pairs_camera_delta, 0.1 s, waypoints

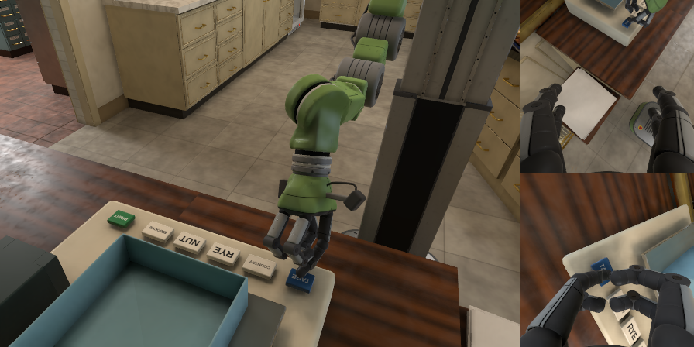R 64 149 559, -8 99 9, -65 1 -76, 0, tips 0 0 147, 18 11 108, -18 11 108, -18 -11 108. L 435 22 458, -55 74 38, -21 -56 80, 126, tips 18 74 147, 18 -74 147, -18 -74 147, -18 74 147. Camera 1449, 2 -81 -59

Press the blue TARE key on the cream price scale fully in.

R: position x=+1 y=+5 z=+3 thumb thumb_x=+0 thumb_y=+0 thumb_z=+0 index index_x=+0 index_y=+1 index_z=+1 middle middle_x=+0 middle_y=+0 middle_z=+1 ring ring_x=+0 ring_y=+0 ring_z=+1 | L: position x=-1 y=+0 z=+1
